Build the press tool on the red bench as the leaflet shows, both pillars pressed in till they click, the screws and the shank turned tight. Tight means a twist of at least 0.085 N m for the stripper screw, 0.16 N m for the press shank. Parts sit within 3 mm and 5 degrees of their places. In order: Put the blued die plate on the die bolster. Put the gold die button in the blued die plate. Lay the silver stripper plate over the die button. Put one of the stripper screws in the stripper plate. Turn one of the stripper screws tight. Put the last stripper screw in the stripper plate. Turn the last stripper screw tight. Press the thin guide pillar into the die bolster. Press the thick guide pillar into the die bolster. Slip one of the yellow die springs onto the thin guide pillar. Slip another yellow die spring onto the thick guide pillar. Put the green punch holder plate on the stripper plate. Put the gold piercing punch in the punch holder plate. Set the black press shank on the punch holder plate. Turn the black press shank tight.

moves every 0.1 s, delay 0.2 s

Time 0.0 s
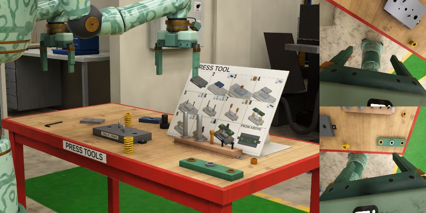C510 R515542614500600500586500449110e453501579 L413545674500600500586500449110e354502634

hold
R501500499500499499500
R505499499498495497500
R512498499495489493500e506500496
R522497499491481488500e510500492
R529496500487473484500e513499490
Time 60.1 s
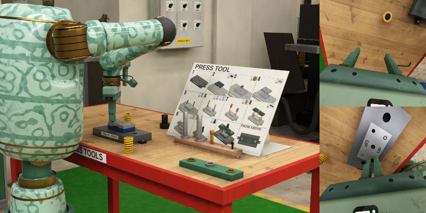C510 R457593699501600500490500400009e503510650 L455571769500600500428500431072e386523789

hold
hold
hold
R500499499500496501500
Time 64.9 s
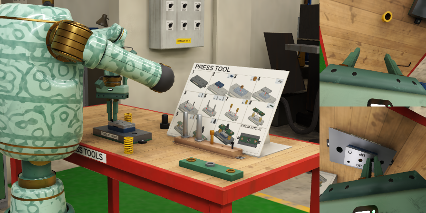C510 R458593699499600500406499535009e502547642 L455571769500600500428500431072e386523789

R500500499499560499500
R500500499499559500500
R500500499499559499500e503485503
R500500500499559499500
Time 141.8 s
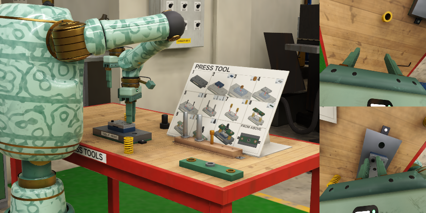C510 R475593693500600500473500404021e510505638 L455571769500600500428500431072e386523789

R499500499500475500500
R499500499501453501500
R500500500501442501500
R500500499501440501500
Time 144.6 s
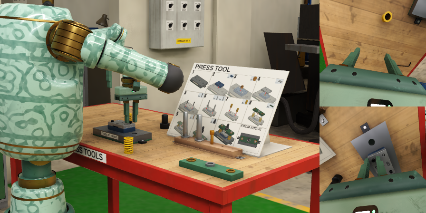C510 R475593692500600500419500441021e508545628 L455571769500600500428500431072e386523789

hold
hold
R499499500500500500480
hold
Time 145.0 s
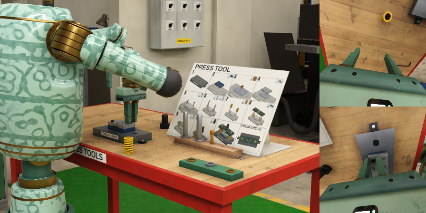C510 R476593692500600500432500426021e507548628 L455571769500600500428500431072e386523789

hold
hold
R500499500500505499500
R500499500500525499500
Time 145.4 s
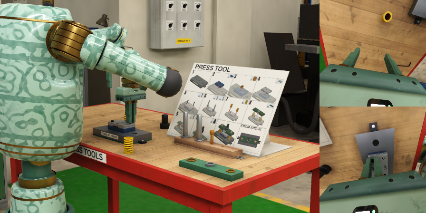C510 R475593692500600500433499426009e507548628 L455571769500600500428500431072e386523789

R500500500500547499500
R500500500499558499500
R500500500499559499500e505486502
R500500501499559499500
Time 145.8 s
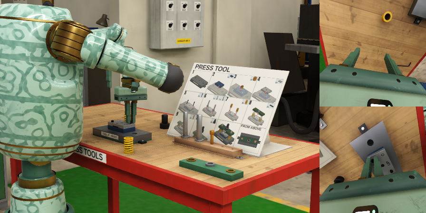C510 R475593692500600500406500466009e508545628 L455571769500600500428500431072e386523789

R501500501499559499500
R501500501499559499500e503487502
R501500501500560498500
R501500500500560498500
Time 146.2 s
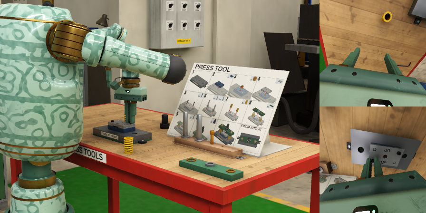C510 R475593692499600500414500551009e511538629 L455571769500600500428500431072e386523789

R501500500499559499500
R502500500499559499500e502487503
R502500500499559499500
R502500500499559499500
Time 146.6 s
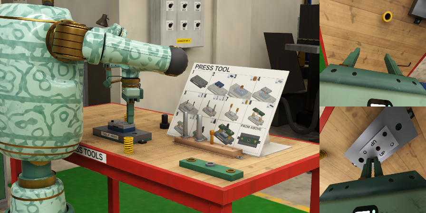C510 R475593692499600500486500599009e512532630 L455571769500600500428500431072e386523789

R502500500499560499500
R501500499499560499500
R501500499498559499500e500486504
R501499499498559499500
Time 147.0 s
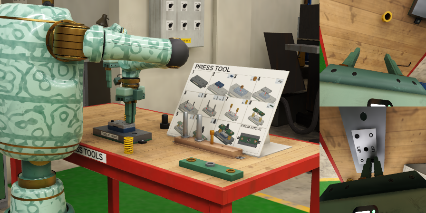C510 R475593693499600501569500572009e512526631 L455571769500600500428500431072e386523789

R501499499499559499500
R501499499499559499500
R501499499499559499500e498486506
R500499499499559499500
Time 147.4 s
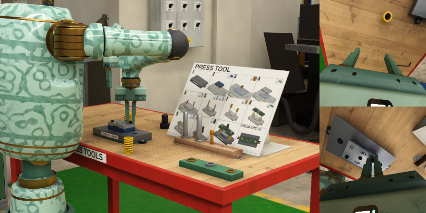C510 R475593693500600501600501492009e512520633 L455571769500600500428500431072e386523789

R500499499499559499500
R500499499499560499500
R500499499499560499500e497485505
R500499499499559499500
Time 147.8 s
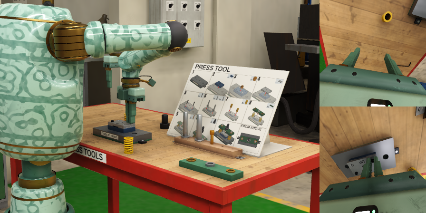C510 R475593693500600500556500417009e512513635 L455571769500600500428500431072e386523789

R500499500499555499500
R500499500499534500500
R500499500500512500500
hold
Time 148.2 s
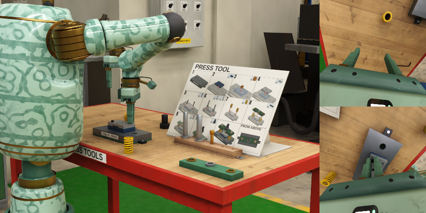C510 R475593692500600500477500403009e510507638 L455571769500600500428500431072e386523789

hold
R500499500500500500511
hold
hold
hold
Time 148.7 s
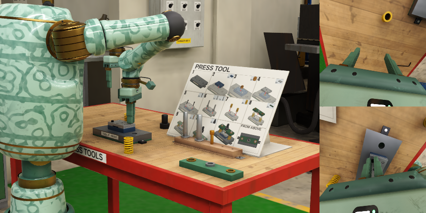C510 R475593692500600500473500404017e510506638 L455571769500600500428500431072e386523789

R499500500500496500500
R499500500501475500500
R499500500501453500500
R500500499500443500500
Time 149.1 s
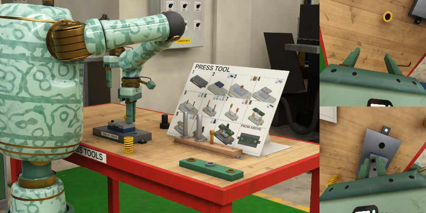C510 R475593693500600500475500403020e510506638 L455571769500600500428500431072e386523789

R500500499500440501500e505519492
R500499500501441501500
R500500500501441501500
R500500499501440500500
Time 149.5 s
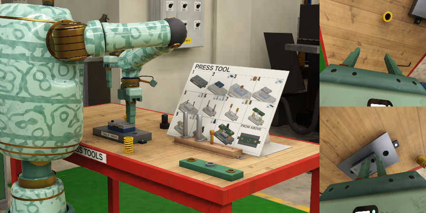C510 R475593693500600500551500414020e511512636 L455571769500600500428500431072e386523789

R499500499501440500500
R499500500500441501500
R500499500500441501500
R500500500501441501500e500517495
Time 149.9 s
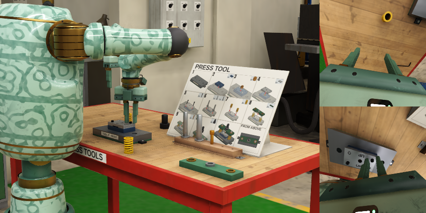C510 R475593692500600501599500486020e512519633 L455571769500600500428500431072e386523789

R500500499501441500500
R500500499501441500500
R499500500501440501500
R499500500501441501500
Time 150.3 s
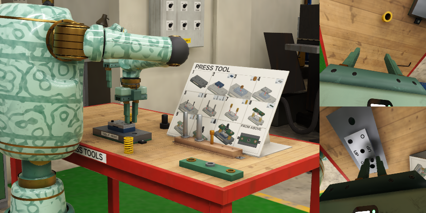C510 R475593692500600500573500568020e512525631 L455571769500600500428500431072e386523789

R500500500501441500500e498516498
R500499500501441500500
R499500499501441500500
R499500499501441501500
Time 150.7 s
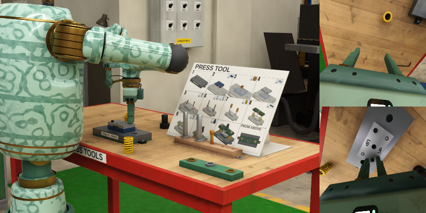C510 R475593692500600500492500600020e512531630 L455571769500600500428500431072e386523789

R500500500501440501500e496516498
R500499500501440500500
R500500500501441500500
R499500500501441501500
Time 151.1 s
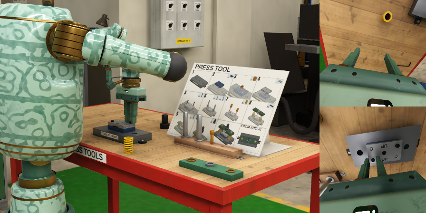C510 R475593692499600500417499556020e511538629 L455571769500600500428500431072e386523789

R500500500501441501500e494517498
R500500499501441500500
R500500499501445500500
R499500500500466500500
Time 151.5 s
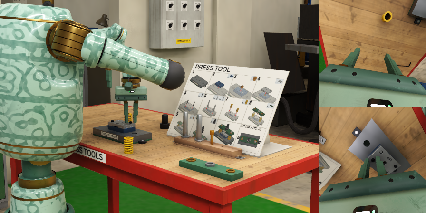C510 R475593692500600500404500471020e509544628 L455571769500600500428500431072e386523789

R499500500500487500500
hold
hold
R500499499500501500480
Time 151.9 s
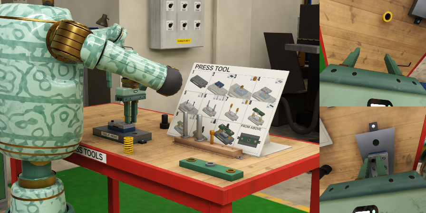C510 R475593692500600500433500426020e507548628 L455571769500600500428500431072e386523789

hold
hold
hold
R500499500500504500500
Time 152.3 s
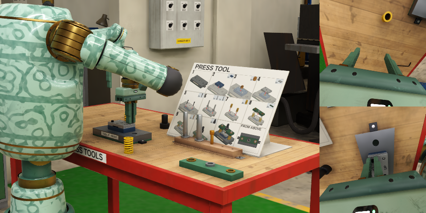C510 R475593692500600500432500426009e507547628 L455571769500600500428500431072e386523789

R500499500499525500500
R500499500499547499500e504490502
R500500500499557499500
R500500500500559499500
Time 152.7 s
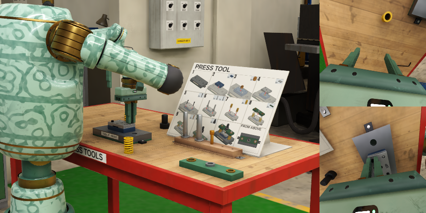C510 R475593692500600500416499446009e508546628 L455571769500600500428500431072e386523789

R501500500500560499500
R501500500499559499500e504486502
R501499500499559499500
R501499500499560499500
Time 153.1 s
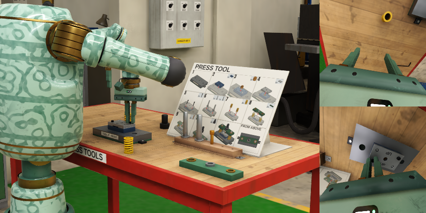C510 R475593692499600500405499531009e510540628 L455571769500600500428500431072e386523789

R501499500499560499500e503486503
R501499500498559498500
R501499500498559498500
R501499500499559499500
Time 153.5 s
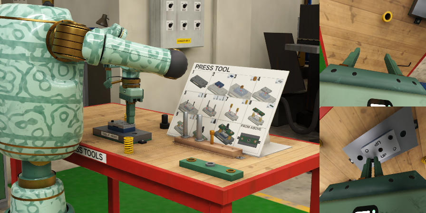C510 R475593692499600500465499594009e512535629 L455571769500600500428500431072e386523789

R501499500499559499500e501488502
R501499500499559499500
R501499499499559498500
R501499499499559498500
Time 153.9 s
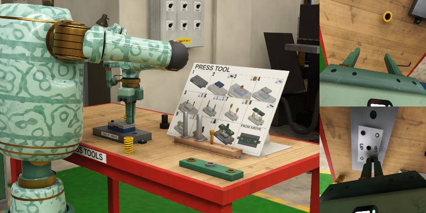C510 R475593692499600500551500586009e512528631 L455571769500600500428500431072e386523789

R501499499499560499500
R501499499499560499500
R501499499499559499500e499487504
R501499499499559499500
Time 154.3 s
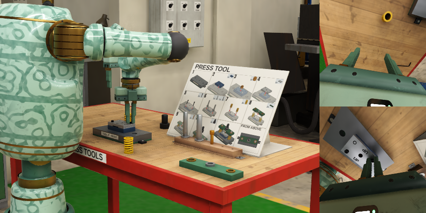C510 R475593693500600501599500514009e512522632 L455571769500600500428500431072e386523789

R501499499499559499500
R501499499499559499500
R501499499499559499500
R501499500499560499500e497485506
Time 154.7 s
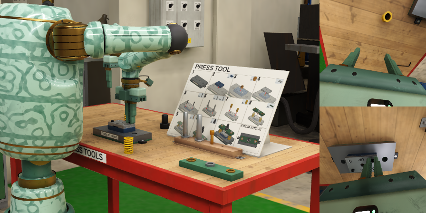C510 R475593693500600500573500432009e512515634 L455571769500600500428500431072e386523789

R500499500499559499500
R500499500499555499500
R500499500499535499500
R501499500500512499500
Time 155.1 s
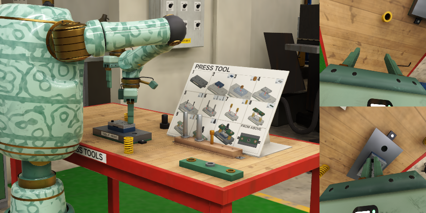C510 R475594692499600500493500400009e511509637 L455571769500600500428500431072e386524789

hold
hold
R500499500500500500512
hold
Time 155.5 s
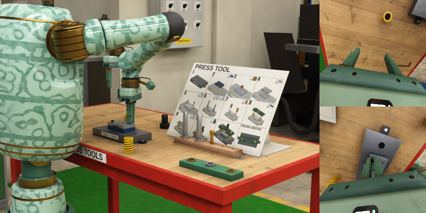C510 R475594692500600500473500404009e510506638 L455571769500600500428500431072e386523789

hold
hold
R500500500500495500500
R500500500500475500500
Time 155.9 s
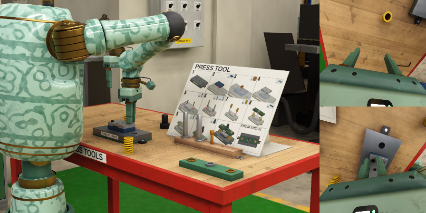C510 R475593693500600500472500404021e510506638 L455571769500600500428500431072e386523789

R500500499501453500500
R499499499501442501500e505519492
R499500499500441501500
R500500500501441501500
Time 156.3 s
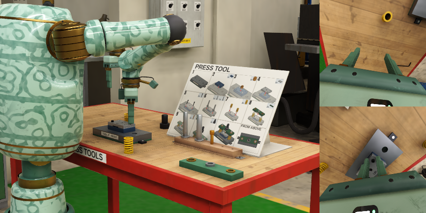C510 R475593692500600500520500402021e511509637 L455571769500600500428500431072e386523789

R500500500501441501500
R500500500501440500500
R500500500501440500500
R499500499500440501500
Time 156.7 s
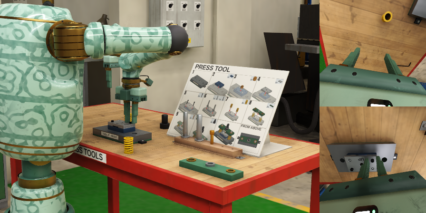C510 R475593692500600500589500454021e512516634 L455571769500600500428500431072e386523789

R499500499500441501500
R500500500501441500500
R500500500501441500500e500517495
R499499500501441501500
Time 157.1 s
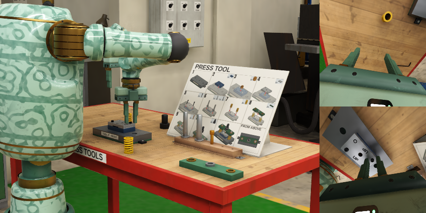C510 R475593692500600500591500541021e512522633 L455571769500600500428500431072e386523789

R499499500501441501500
R500500500501441501500
R500500499501440500500
R500500499501440500500
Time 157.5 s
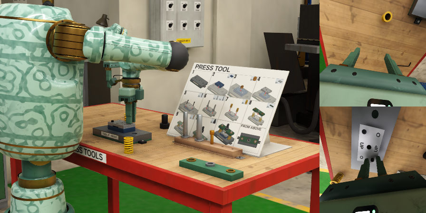C510 R475593692500600500526500597021e512529631 L455571769500600500428500431072e386523789

R499500500501441501500e497516498
R499500500500441501500
R500500500501441500500
R500499500501441500500
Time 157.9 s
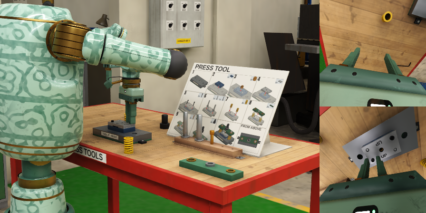C510 R475593692499600500441500580021e511535629 L455571769500600500428500431072e386523789

R500500499501441501500
R500500499501440501500e495518497
R500500500501440501500
R499500500501441501500
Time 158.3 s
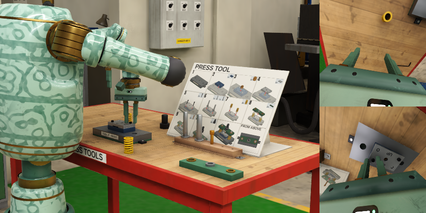C510 R475593692500600500400500504021e510540629 L455571769500600500428500431072e386523789

R500499500501445500500
R500500499500466500500
R499500500500488500500
R499500500
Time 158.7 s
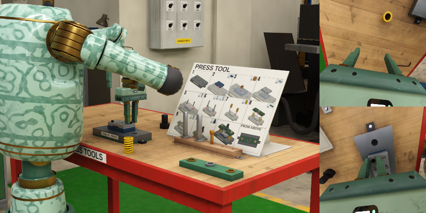C510 R476593692500600500429500429021e508547628 L455571769500600500428500431072e386524789

hold
R500499499500500500480
hold
hold
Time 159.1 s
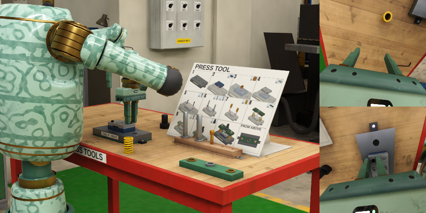C510 R476593692500600500432500426015e508547628 L455571769500600500428500431072e386524789

hold
R500500500500505500500
R500500500500525500500e501496500
R500500500499547499500
R500500500499557499500
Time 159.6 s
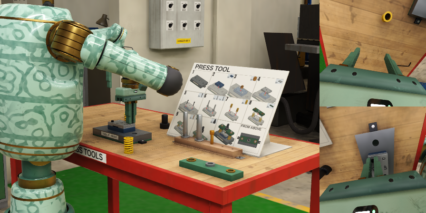C510 R475593692500600500431500428009e508547628 L455571769500600500428500431072e386524789

R500500501499559499500e505487502
R501500501499560499500
R501500501499559499500
R501500501500559498500e503487501
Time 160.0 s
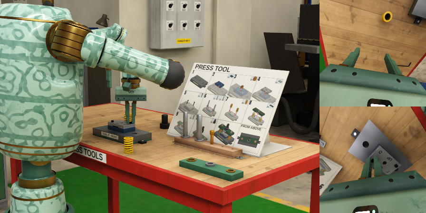C510 R475593692499600500400499498009e510542628 L455571769500600500428500431072e386523789

R501500501499560498500
R501500500499560499500
R501500500499560499500
R502500500499559498500e502487503
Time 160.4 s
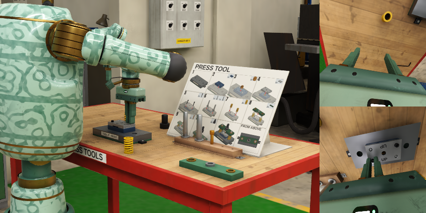C510 R475593692499600500436500577009e511536629 L455571769500600500428500431072e386523789

R502500500499559498500
R502500500499559499500
R502500500499559499500
R501500500499559499500
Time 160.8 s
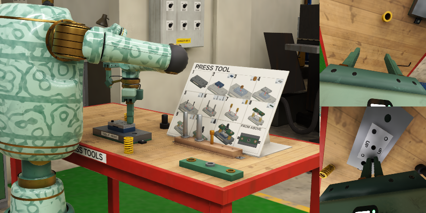C510 R475593692500600500520500598009e512530630 L455571769500600500428500431072e386523789

R501500500499560499500e500487505
R500499500499560499500
R500499500499560499500
R501499500499559499500
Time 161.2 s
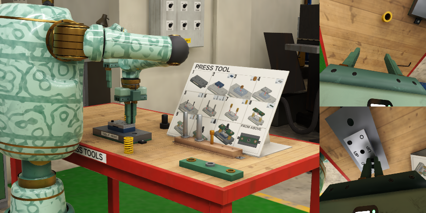C510 R475594692500600500589500546009e512524632 L455571769500600500428500431072e386523789

R501499500499560499500e499487504
R501499500499560499500
R501499500500560499500
R500499500500560498500
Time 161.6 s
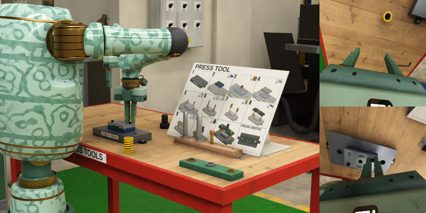C510 R475594692500600500592500460009e512517634 L455571769500600500428500431072e386523789

R500499499499559499500
R500499499499560499500e496486506
R500499500499556499500
R499499500500535500500
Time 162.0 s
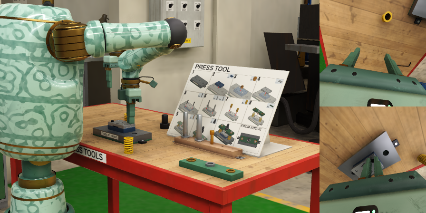C510 R475594692500600500526500403009e511510636 L455571769500600500428500431072e386523789

R499499500500512500500
hold
hold
R500499500500500500512
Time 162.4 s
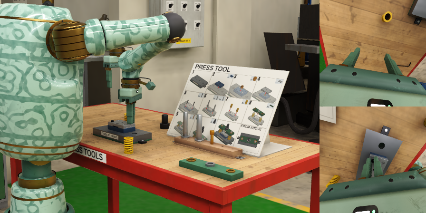C510 R475594692500600500473500404009e510507638 L456571769500600500428500431072e386523789

hold
R500500500500496500500
R499500500501476500500
R499500500501455501500
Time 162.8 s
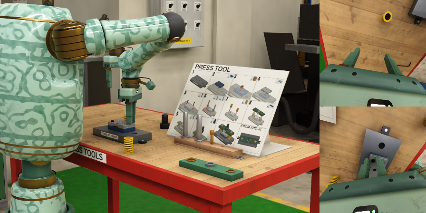C510 R475594692500600500473500404021e510507638 L455571769500600500428500431072e386523789

R500500499500446501500
R500500499500444500500
R500500500501444501500
R500499500501444501500
